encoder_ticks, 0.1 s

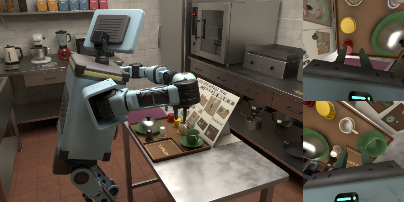R joints 121 35 -105 110 97 -77 32, 445 -128 135, 4 4 -100, 67 -74 -1, 38. L joints 100 23 -83 96 84 -94 -26, 477 74 109, -1 0 -100, -99 13 1, 38. Torso joints 474. Base. Camera -161 -1288 742, 33 87 -36, 93 -36 -3
3423,2441,852,3301,3149,1177,2410,38,3185,2315,1099,3135,3005,978,1752,38,474,0,0,2048

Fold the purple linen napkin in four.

3424,2436,852,3300,3149,1176,2412,38,3184,2320,1100,3138,3005,979,1751,38,474,-3,10,2087
